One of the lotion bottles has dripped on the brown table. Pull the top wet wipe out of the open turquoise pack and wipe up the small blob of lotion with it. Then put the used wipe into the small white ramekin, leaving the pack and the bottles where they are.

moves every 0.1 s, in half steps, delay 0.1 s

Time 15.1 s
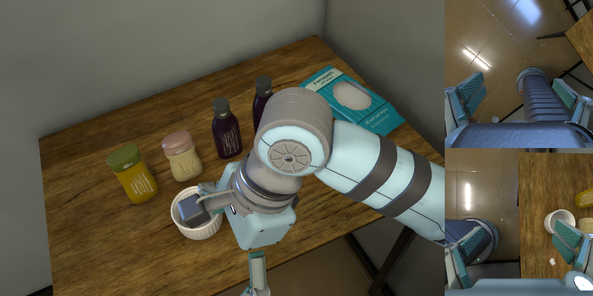C551 R485617299461592490466495594120e560585283 L416578210500600500540500592120e469539187

hold
R510498513504506501500
R523494535510514503500
R535492555513518503500
R544492570514520501500
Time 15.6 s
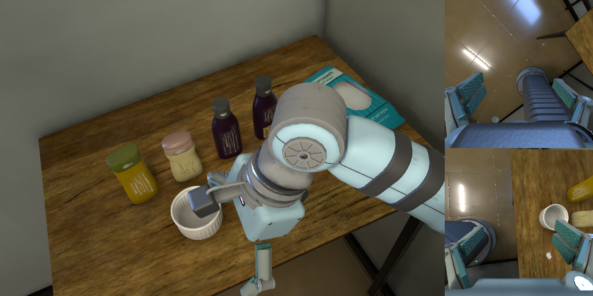C551 R489616305459591499475489596120e566585286 L416578210500600500540500592120e469538187

R547490578516522500500
R546490579515520497500
R546490579514520496500
R546492579512522495500
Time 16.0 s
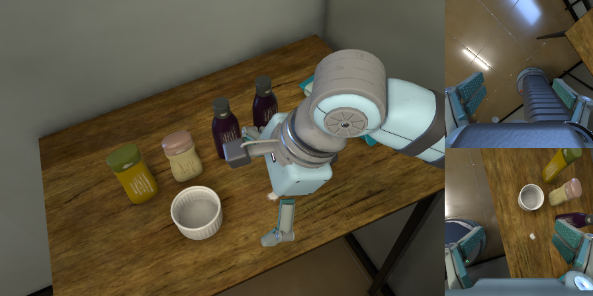C551 R499614322461591515490479597120e576580296 L416578210500600500540500592120e469538187

R548492581512522495500
R546494579511522493500
R545496581509524492500
R546498582508524491500
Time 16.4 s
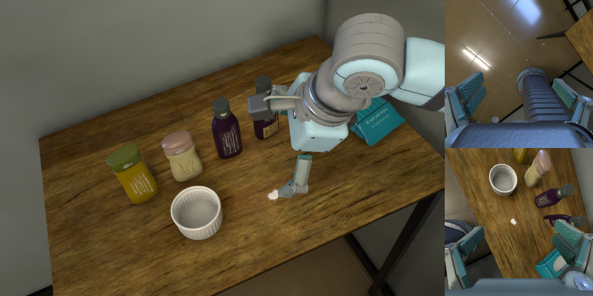C551 R509613340469591527505473596120e583573305 L416578210500600500540500592120e469538187

R547498585505526491500
R545500587502526491500
R541502586499528494500
R544504588500530497500
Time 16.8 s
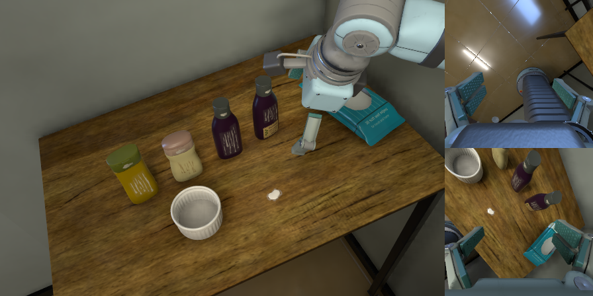C551 R519613359480592533522472593120e583566312 L416578210500600500540500592120e469539187

R547504588497532500500
R550504590496534505500
R551502586495536509500
R553502580497534513500
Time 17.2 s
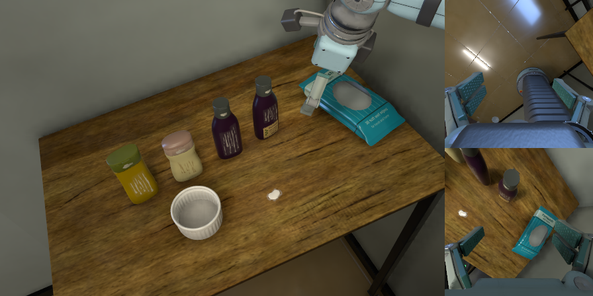C551 R529614378485593532545478586120e581559317 L416578210500600500540500592120e469539187

R551500570497534516500
R544498557497534516500
R529500537497524513500
R513500516501512506500
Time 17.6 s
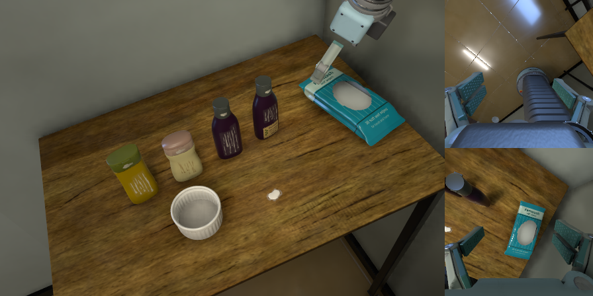C551 R538614390481593532565488575120e580554320 L417578210500600500540500592120e469538187

hold
hold
hold
hold
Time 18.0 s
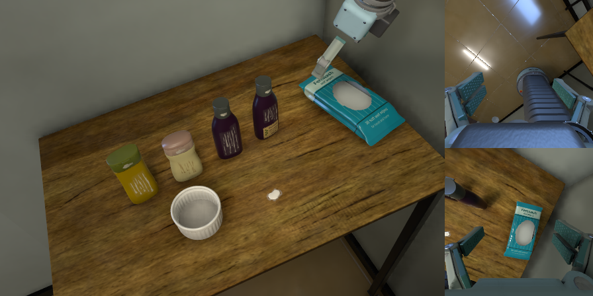C551 R539614390482593533566487574120e580554320 L416578210500600500540500592120e469538187

R498500499
hold
R498500499
hold
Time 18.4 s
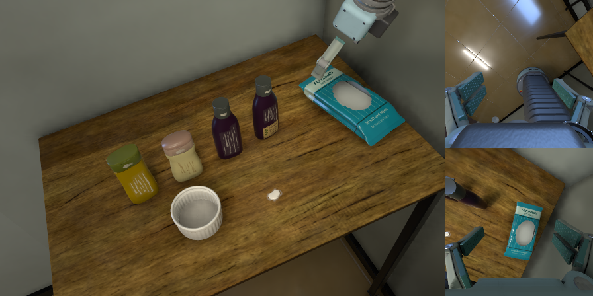C551 R538614390482593533566487574120e580554320 L416578210500600500540500592120e469538187

hold
hold
R500506500 L501504498
R500520500e497518500 L501520498e500520500
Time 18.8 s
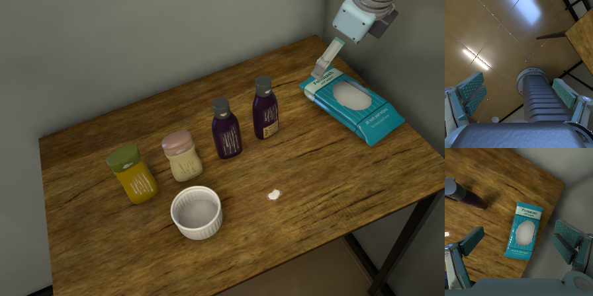C551 R538615390482593533566487574120e580554320 L417578210500600500540500592120e469539187

R500536500e500534500 L500536500e500536500
R500546500e500546500 L500546500e500546500
R500544500e500544500 L499544502e500544500
R500534500e502538501 L500536500e500538500
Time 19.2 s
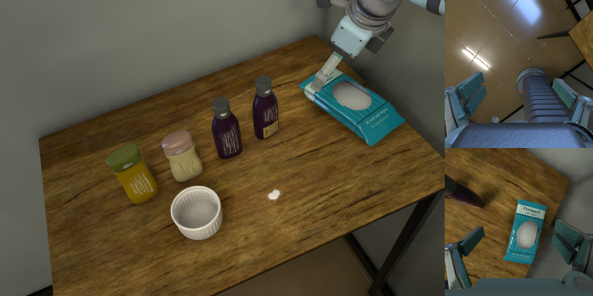C551 R538624390482593533566487574120e579563320 L417588210500600500540500592120e469547187

R500518500e503526503 L500520500e499526502
hold
hold
R501500498
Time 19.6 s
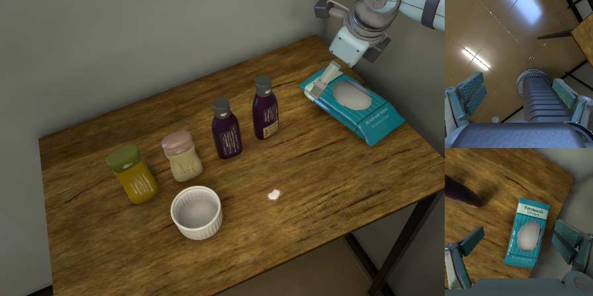C551 R538626390482593533566487574120e580566320 L416590210500600500540500592120e469551187

hold
R500500500500500500460
R512508505500500500460
R529520509500500500460
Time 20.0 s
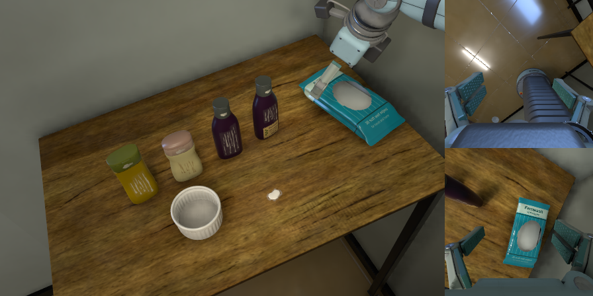C551 R539627391482593533566487574108e580566320 L416590210500600500540500592120e469550187

R542530512502500501460
R547534513502500501460
R539538509504500501463
R525538505507500504500
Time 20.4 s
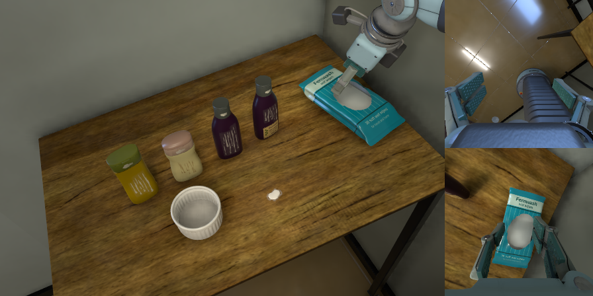C551 R548634393480592534566487574034e582567320 L417590210500600500540500592120e469550187

R514536501509500505500
R506536499510500503500
R501526498
R501512498504502501500
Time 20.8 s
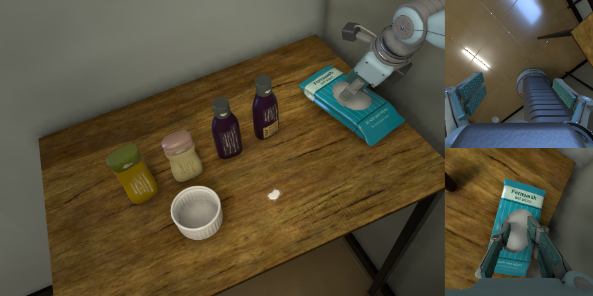C551 R550641393478589539566485573032e583570318 L416590210500600500540500592120e469550187

hold
hold
hold
hold
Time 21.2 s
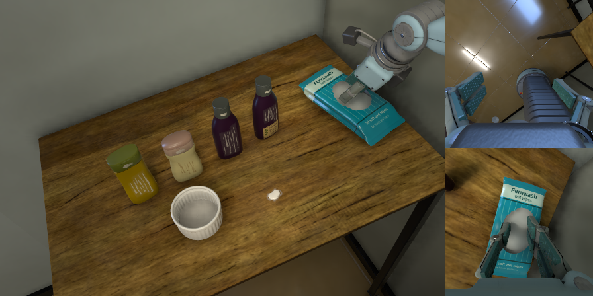C551 R550642393478589540567484573032e584570318 L417590210500600500540500592120e469550187

hold
hold
hold
hold
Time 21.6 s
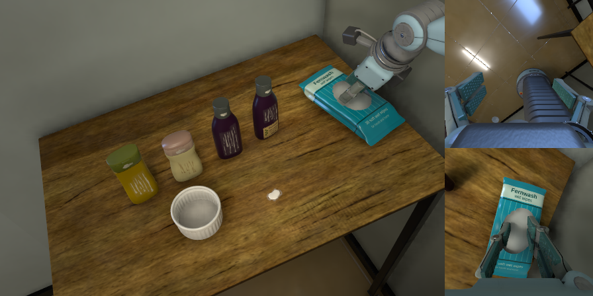C551 R550642393478589540567484573032e584570317 L416590210500600500540500592120e469550187

hold
hold
R500502500
R500504500
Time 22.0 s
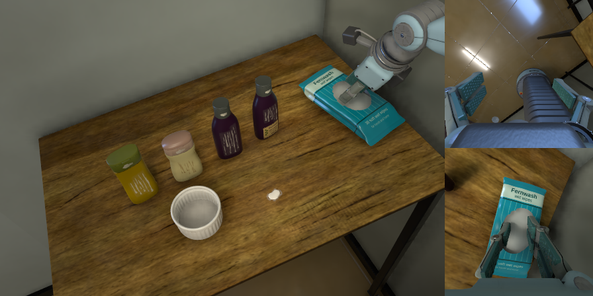C551 R550642393478589540567484573032e583570318 L416590210500600500540500592120e469550187

R500506500
R500508500
R500508500
R498508499
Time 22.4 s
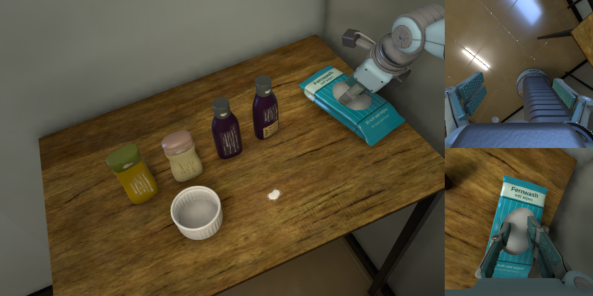C551 R550643393478589540567484573032e581571317 L416590210500600500540500592120e469550187

R501508498
R501508498
R500498500
hold
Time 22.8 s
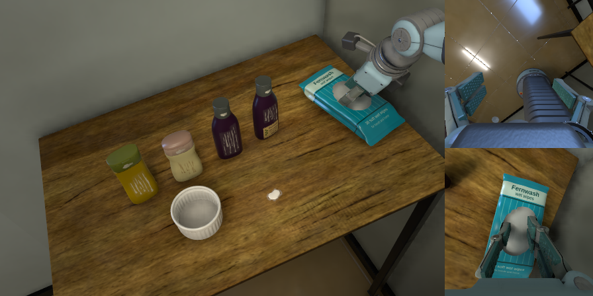C551 R550644393478589540567484573032e581571317 L416590210500600500540500592120e469550187

hold
hold
hold
hold
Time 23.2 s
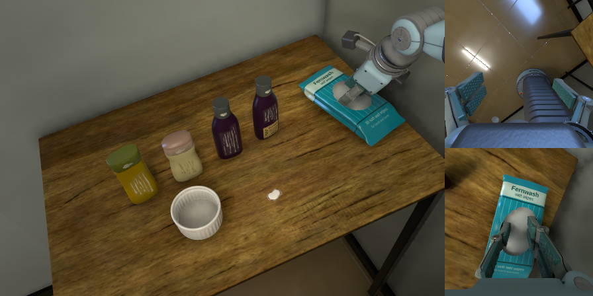C551 R550644393478589540567484573032e581571317 L416590210500600500540500592120e469550187

hold
R500502500500500500490
R500504500500500500490
R500502500500500500490
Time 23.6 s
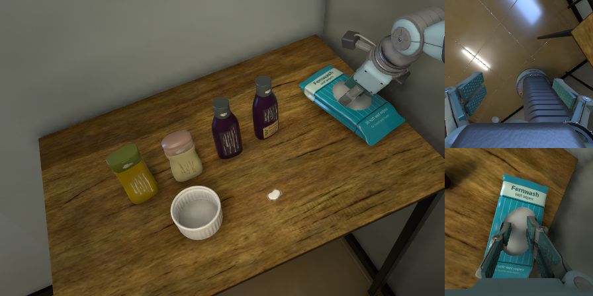C551 R550644393478589540567484573022e581571317 L416590210500600500540500592120e469550187

R498498499500500500490
R500498500500500500490
R500498500500500500494
R500498500500500500494
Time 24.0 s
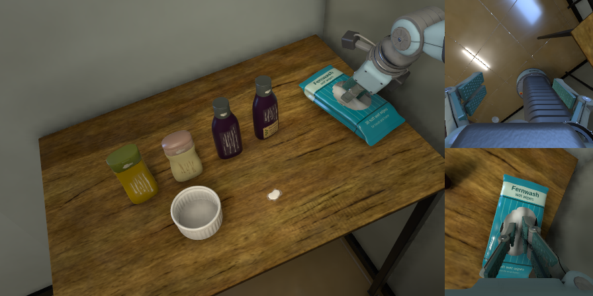C551 R550644393478589540567484573009e581571317 L416590210500600500540500592120e469550187

R500494500
R498480499496500499495
R494464498493498496500
R491452498491498495500
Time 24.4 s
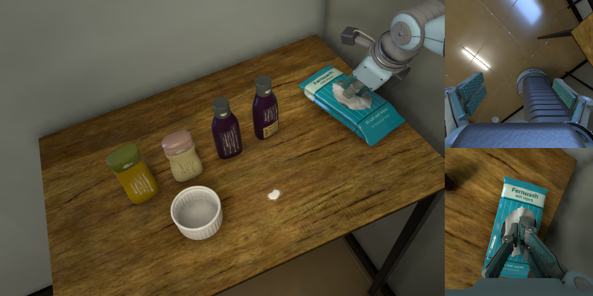C551 R549640393479590538566485573002e583569318 L416590210500600500540500592120e469550187

R488448498488500495500
R487448497488500495500
R484448494491500495500
R478444492493500496500
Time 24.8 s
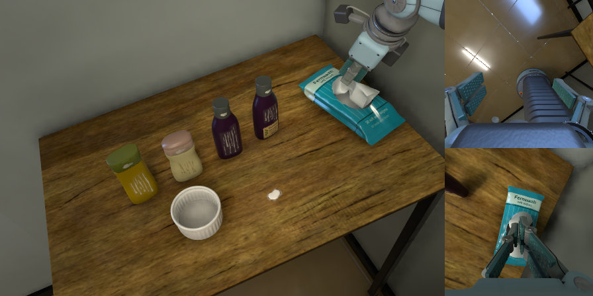C551 R546629392483593531566487574002e582565321 L416590210500600500540500592120e469550187

R472442490494500498500
R472448490494498498500
R476456491
R485474496497500500500
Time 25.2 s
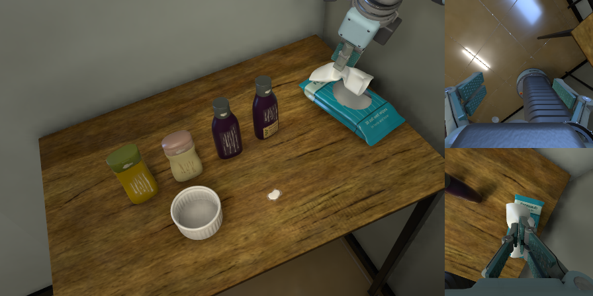C551 R541618390484595528565489575002e581562323 L416590210500600500540500592120e469550187

R494490498
hold
hold
hold
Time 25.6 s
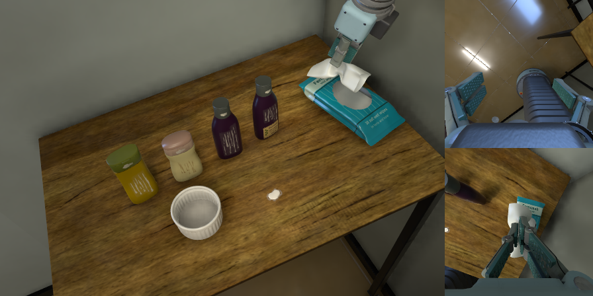C551 R540617390484595527566489575002e580562323 L417590210500600500540500592120e469550187

hold
hold
R479500478501486498500
R460500454504474495500
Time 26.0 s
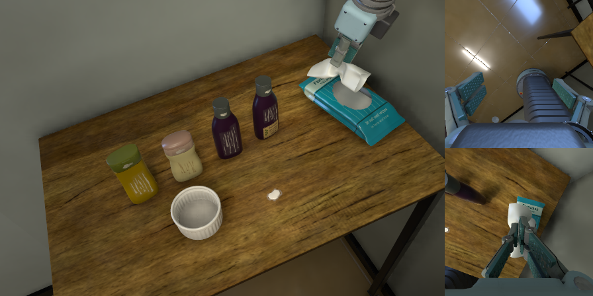C551 R538617389483595527563489577002e581562322 L416590210500600500540500592120e469550187

R446502437504468495500
R438504428501468498500
R437508425499470502500
R439514426499470504500
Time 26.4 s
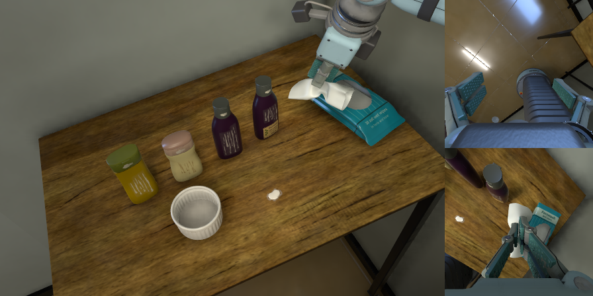C551 R526618374480594527544484588002e583568319 L416590210500600500540500592120e469550187

R438520428499472507500
R435524428501476508500
R432526431501480508500
R434528435502484507500
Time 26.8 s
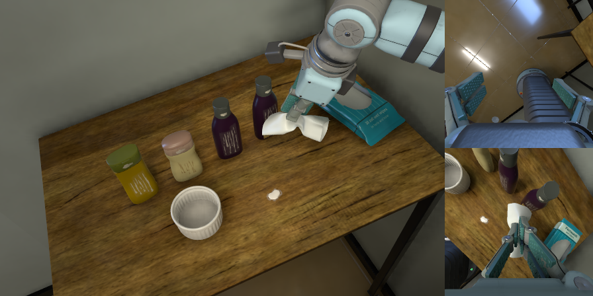C551 R512623359471593524529485595002e580576314 L417590210500600500540500592120e469550187

R446534440502486507500
R458542444501488508500
R473548451501488508500
R483554458501488508500
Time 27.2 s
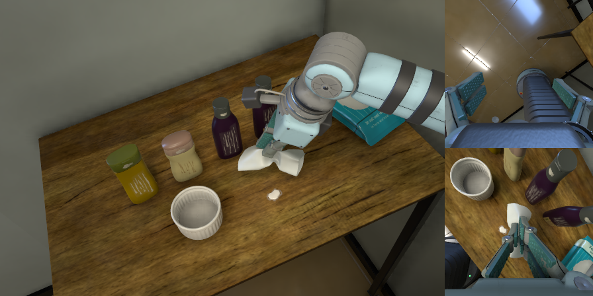C551 R503632347465591522520485597002e575585305 L416590210500600500540500592120e469550187

R492556462502490510500
R497556466502494510500
R500556469504496508500
R499552470504496508500
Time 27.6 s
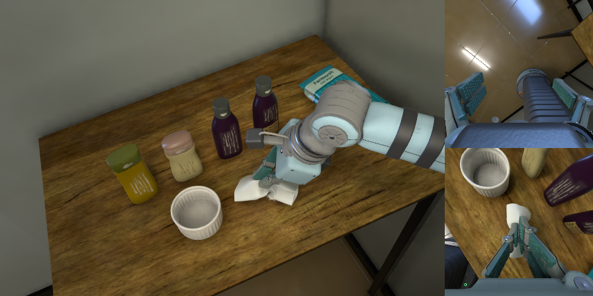C551 R501644340458588521516484597002e578590298 L416590210500600500540500592120e469550187

R494536482
R488518498500498503500
R490510512
R495504522
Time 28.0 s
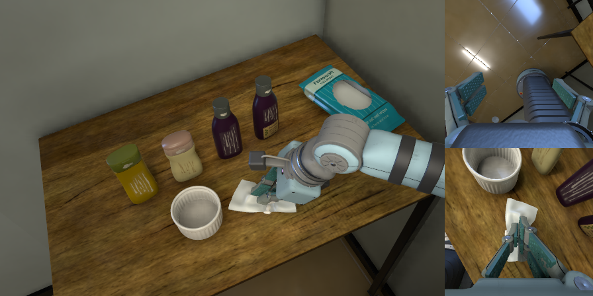C551 R499649339455587521515484598002e576592296 L417590210500600500540500592120e469550187

R507504524
R518504520
R523502506
R525502495
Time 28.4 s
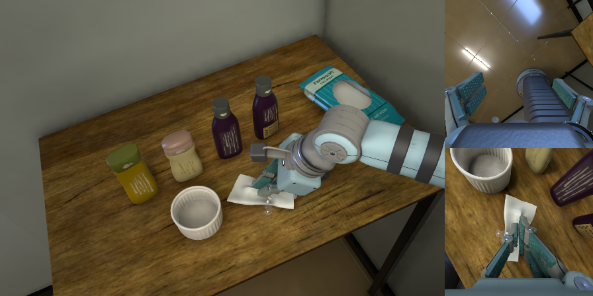C551 R502649342455587522515483597002e578591298 L416590210500600500540500592120e469550187

R516504484
R505502478500500500500
R492502478
R481502485
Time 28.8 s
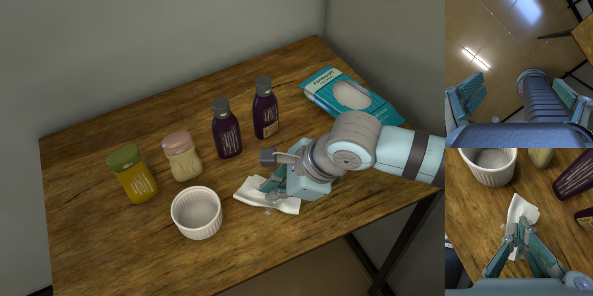C551 R503649338455586522515483597002e581592296 L417590210500600500540500592120e469550187

R478502498
R480502509
R489502520
R501502524
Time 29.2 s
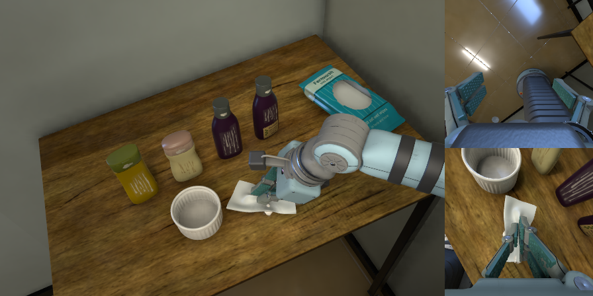C551 R499649339455587522515483598002e576592296 L417590210500600500540500592120e469551187

R513502519
R521502509
R524504496
R517502486
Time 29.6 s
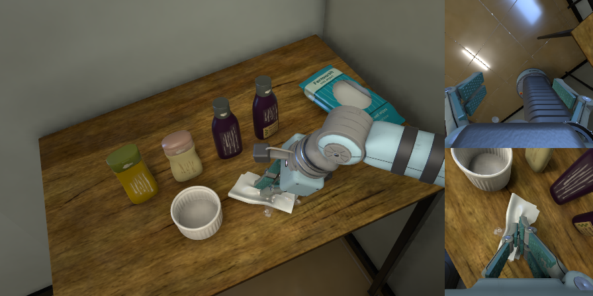C551 R503649341455586522515483597002e580591297 L416590210500600500540500592120e469550187

R504502480
R492502481
R489492488
R488478495
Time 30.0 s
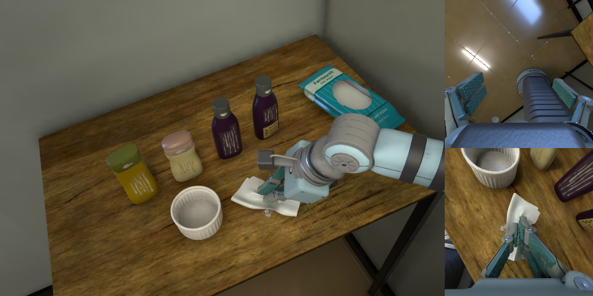C551 R502648338455587522515483597002e580592296 L417590210500600500540500592120e469550187

R493460502
R501448506
R504442508
R502442510
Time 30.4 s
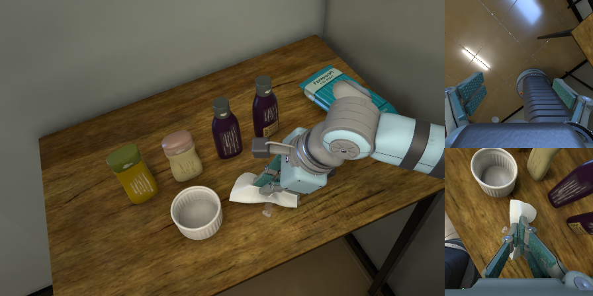C551 R502638339455586522515483597002e582589300 L416590210500600500540500592120e469550187

R502444517
R506446528
R510454547
R513458565
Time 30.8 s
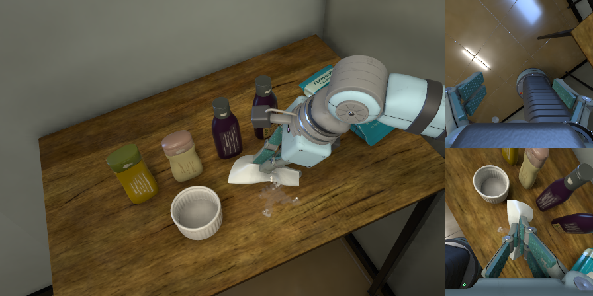C551 R503627345455587522515483597002e583582307 L416590210500600500540500592120e469550187

R515466567
R514476555
R509486533
hold
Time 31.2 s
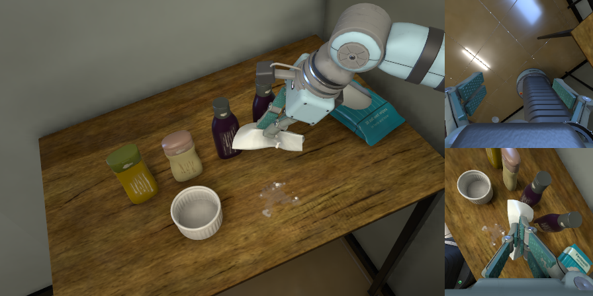C551 R506621357455587521515484598002e583576313 L416590210500600500540500592120e469551187

hold
hold
hold
hold
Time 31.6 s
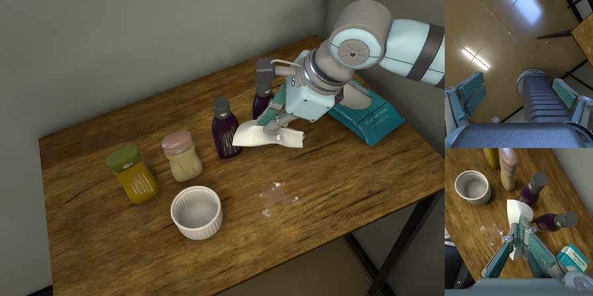C551 R506621357455587522515483597002e583576313 L416590210500600500540500592120e469550187

hold
hold
hold
hold
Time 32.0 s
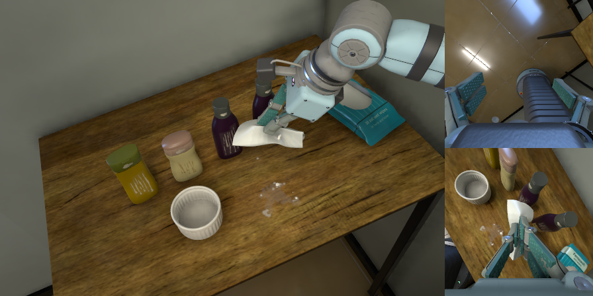C551 R506621357455587522515483597002e583576313 L416590210500600500540500592120e469550187

hold
hold
hold
hold
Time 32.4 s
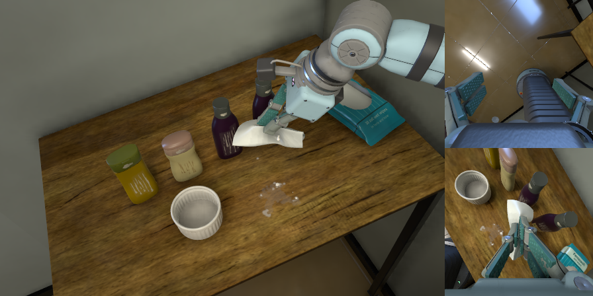C551 R506621357455587522515483597002e583576313 L416590210500600500540500592120e469550187

hold
hold
hold
hold
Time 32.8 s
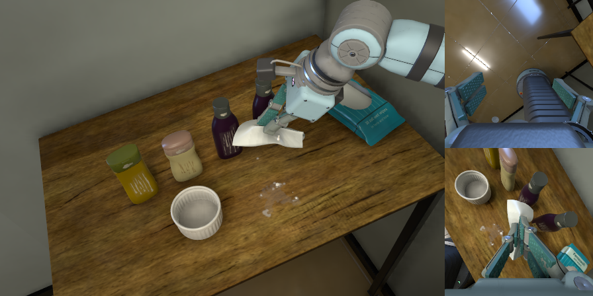C551 R506621357455587522515483597002e583576313 L416590210500600500540500592120e469550187

hold
hold
hold
hold
